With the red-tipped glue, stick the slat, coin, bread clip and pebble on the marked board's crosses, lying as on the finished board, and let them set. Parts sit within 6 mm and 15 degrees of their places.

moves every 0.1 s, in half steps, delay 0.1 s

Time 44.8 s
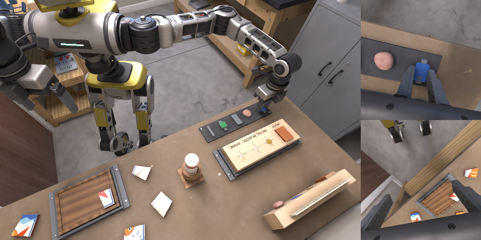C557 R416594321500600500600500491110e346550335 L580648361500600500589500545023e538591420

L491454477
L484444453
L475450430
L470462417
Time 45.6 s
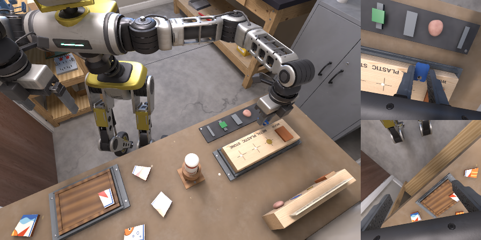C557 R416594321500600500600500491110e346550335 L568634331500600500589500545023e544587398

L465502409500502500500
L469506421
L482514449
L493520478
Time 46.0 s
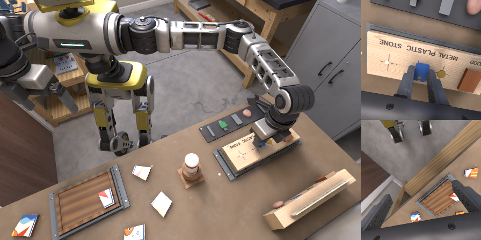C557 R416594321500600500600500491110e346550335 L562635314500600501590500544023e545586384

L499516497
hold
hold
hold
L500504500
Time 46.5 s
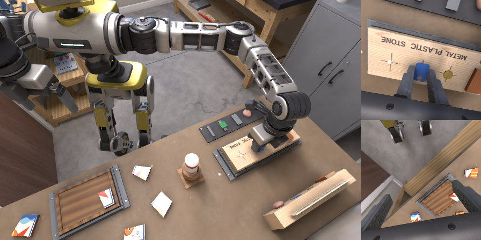C557 R416594321500600500600500491110e346550335 L562638314500600500590500544023e545586384

L500512500
L500514500
L498512499
L500508500
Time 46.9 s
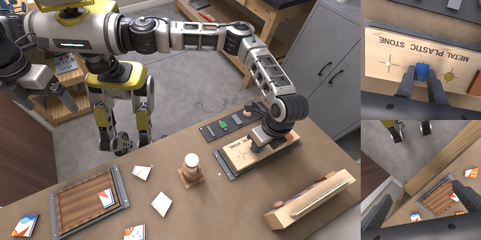C557 R416594321500600500600500491110e346550335 L561640314500600500590500544023e545586384

hold
hold
L500502500500500500524
hold
hold
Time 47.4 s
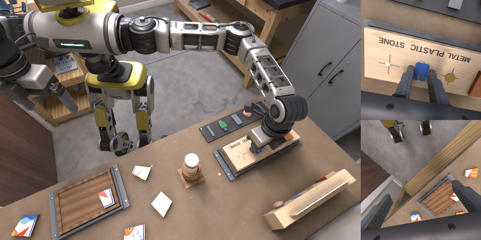C557 R416594321500600500600500491110e346550335 L561640314500600500590500544048e545586384

hold
L500496500
L500484500
L499468504
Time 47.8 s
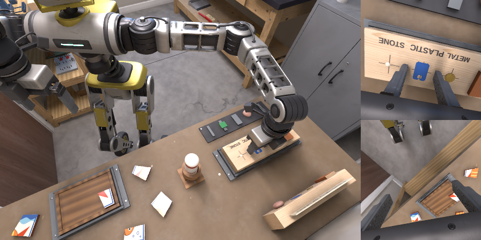C557 R416594321500600500600500491110e346550335 L561639314500600500590500544047e545586384

L500458514
L502464540
L505486571
Re500498500 L507500589e494512583
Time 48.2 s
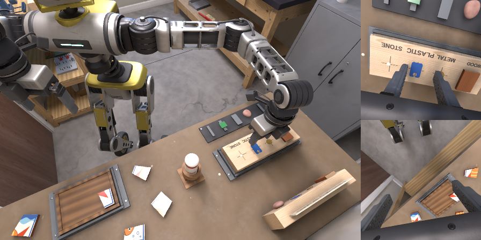C557 R416594321500600500600500491110e346550335 L562632323500600500590500544047e545586392

L506504594e488516589
L506510591e484512581
L505518588e478508582
L504528580e477506569
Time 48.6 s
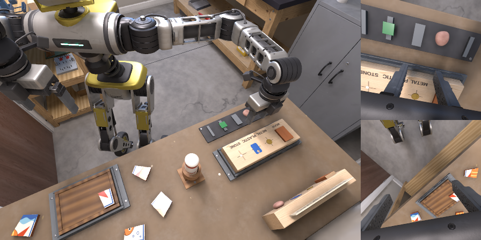C557 R416594321500600500600500491110e346550335 L564635343500600500590500544047e541589411

L504540568e477508559
L502540550e482506541
L502530533e488506525
L502516518
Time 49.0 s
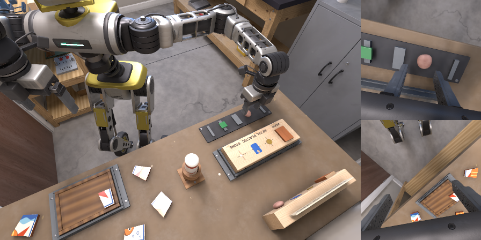C557 R416594321500600500600500491110e346550335 L564642354500600500590500544047e537590421

hold
hold
hold
L500508500
L500516500
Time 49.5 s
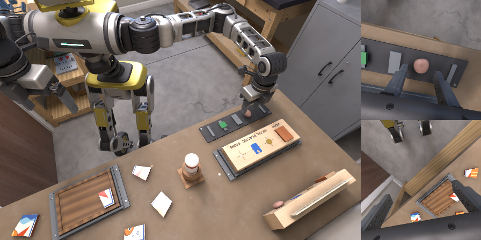C557 R416594321500600500600500491110e346550335 L564643355500600500590500544047e537590422

L500524500
L499526502
L499524502
L500518500
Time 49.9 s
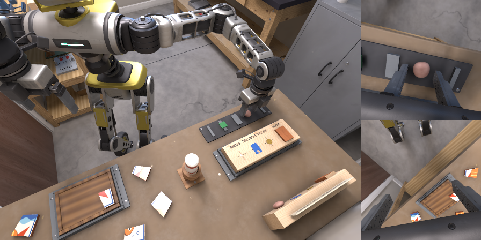C557 R416594321500600500600500491110e346550335 L564648356500600500590500544047e537591422

L500510500
hold
hold
hold
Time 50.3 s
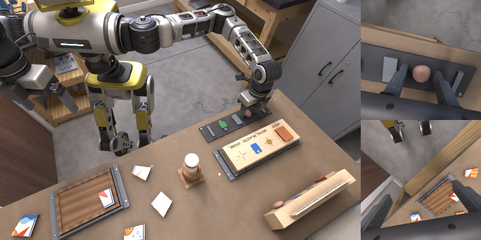C557 R416594321500600500600500491110e346550335 L564650356500600500590500544047e537591422

L500500500500500500460
L500500500500500500460
L500500500500500500470
hold
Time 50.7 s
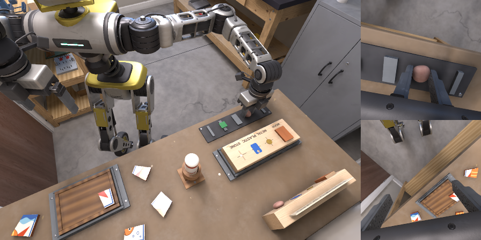C557 R416594321500600500600500491110e346550335 L564650356500600500590500544029e537591422

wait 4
L500484500
L499466497
L493450481500502500500
L488440458500506500500e516498465
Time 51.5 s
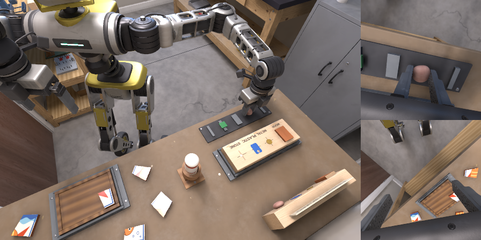C557 R416594321500600500600500491110e346550335 L564644354500600500590500543029e537590421

L480444433500510500500
L472456416500514500500
L469474407500516500500
L468490401500516500500
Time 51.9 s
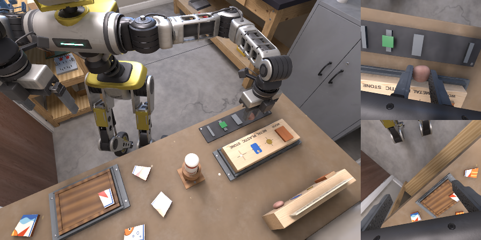C557 R416594321500600500600500491110e346550335 L558634337500600500594500534029e543588406

L469498397500516500500
L469500397500516500500
L469502404500516500500
L471506418498514499500
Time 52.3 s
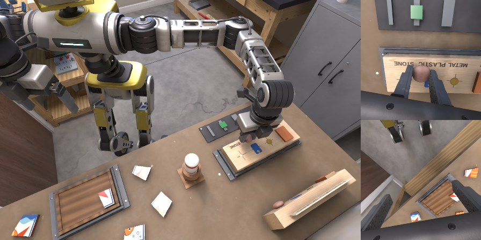C557 R416594321500600500600500491110e346550335 L551634314500600501597500522029e545586385

L484514448497508501500
L495520479
L499514494
L498504499
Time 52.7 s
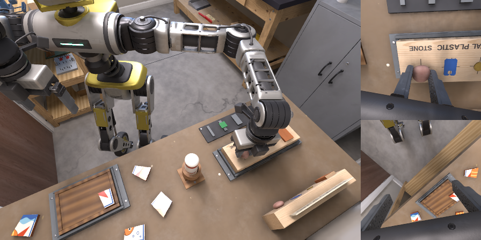C557 R416594321500600500600500491110e346550335 L548637307499600500598501519029e544585379

hold
hold
L502506501
L502514501
L500516500
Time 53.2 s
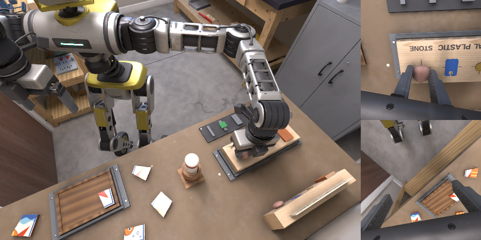C557 R416594321500600500600500491110e346550335 L548638307499600500598501519029e544585379

L499514502
L499508502
hold
hold
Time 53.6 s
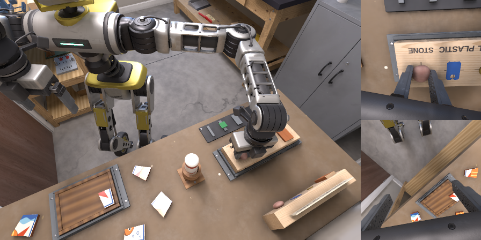C557 R416594321500600500600500491110e346550335 L548640307500600500598501519029e544586379

L500504500500500500531
hold
hold
hold
L502496501
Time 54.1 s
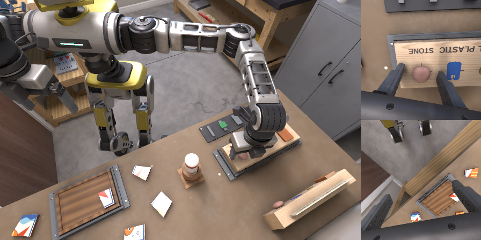C557 R416594321500600500600500491110e346550335 L548640307500600500598500519060e544586380

L502484501
L502464501
L503444502
L508430510500496500500
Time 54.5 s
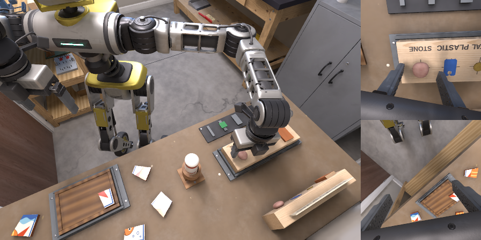C557 R416594321500600500600500491110e346550335 L549633308500600500598501519060e544585380

L514424522501486498500
L524422533501480498500
L527422538500478500500
L522436532502480501500
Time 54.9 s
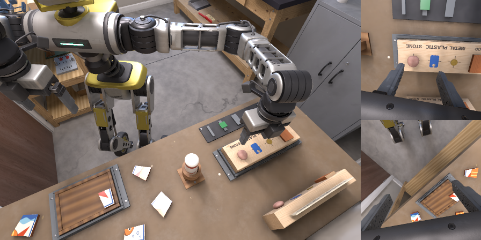C557 R416594321500600500600500491110e346550335 L553615314500600499595500532060e545584382

L514464519502488501500
L507482507500494500500
L506488506500496500500
L504488508500496500500
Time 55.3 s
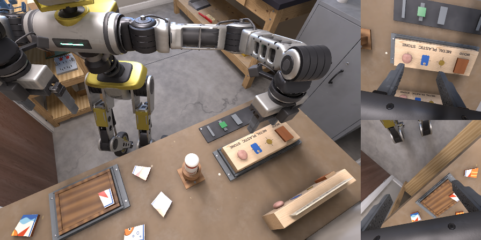C557 R416594321500600500600500491110e346550335 L556609317500600500592501538060e545584382

Re502500501 L506486506500496500500e501490503
L506486506500496500500e498486503
Re500502500 L506486509503496499500e499482504
L506484506500496500500e497482508
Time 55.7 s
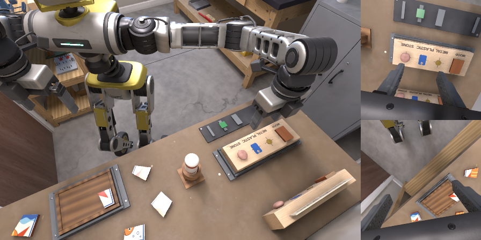C557 R416594321500600500600500491110e346550335 L557606319500600500591500541060e545582383

L506482509500494500500e497480508
L508480510500494500500e498480511
L506486506500496500500e498486506
L502494501
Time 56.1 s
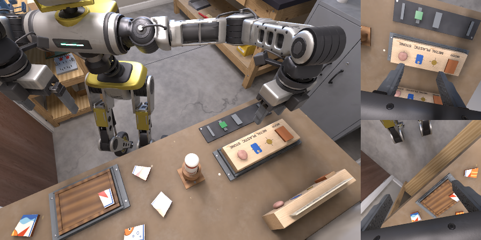C557 R416594321500600500600500491110e346550335 L558603321500600500590500544060e544578385

hold
hold
L500500500
hold
